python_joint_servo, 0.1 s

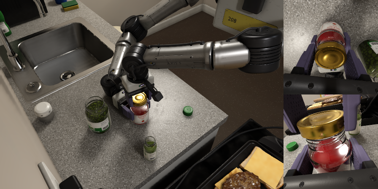R joints 46 38 -61 76 -26 55 -101, 572 -125 54, 7 100 0, 100 -7 0, 71. L joints 98 -9 -111 58 110 -76 133, 573 -124 120, 0 0 -100, 94 -34 0, 60. Torso joints 455. Base. Camera 953 277 740, -47 -48 -74, -69 72 -3
right.servo_j([0.811, 0.666, -1.068, 1.334, -0.446, 0.954, -1.756])
right.gripper.move(0.071)
left.servo_j([1.715, -0.160, -1.944, 1.012, 1.912, -1.318, 2.324])
left.gripper.move(0.060)
torso.move(0.455)
base.move(0.000, 0.000, 0.000)

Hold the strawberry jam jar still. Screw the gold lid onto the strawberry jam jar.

right.servo_j([0.811, 0.667, -1.068, 1.335, -0.446, 0.953, -1.755])
right.gripper.move(0.061)
left.servo_j([1.703, -0.160, -1.946, 1.010, 1.903, -1.311, 2.325])
left.gripper.move(0.050)
